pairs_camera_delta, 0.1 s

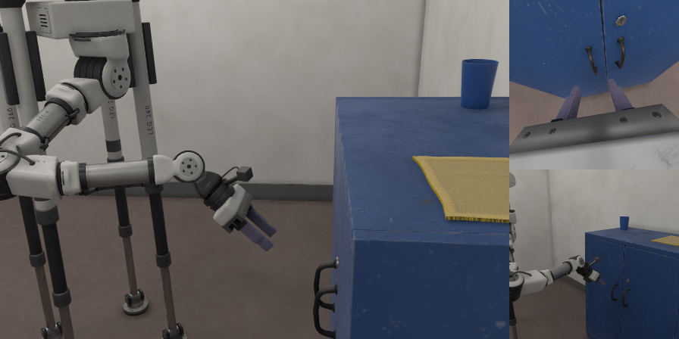R 28 143 1046, 74 66 13, -15 36 -92, 51. Camera 1171, -3 -94 -35

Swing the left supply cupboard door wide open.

position x=+33 y=+36 z=+10 rotation rx=-0.6 ry=+0.5 rz=-2.8
